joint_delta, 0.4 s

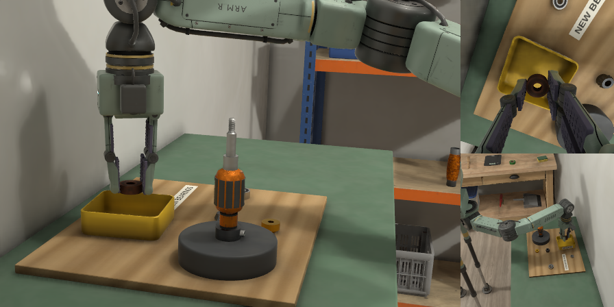R joints 48 104 -89 73 -77 95 87, 824 -117 903, 0 0 -100, -88 -47 0, 30. Torso joints 607. Camera 502 691 1160, 21 -95 -24, -97 -23 3

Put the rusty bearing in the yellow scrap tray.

R501489506504488501503490
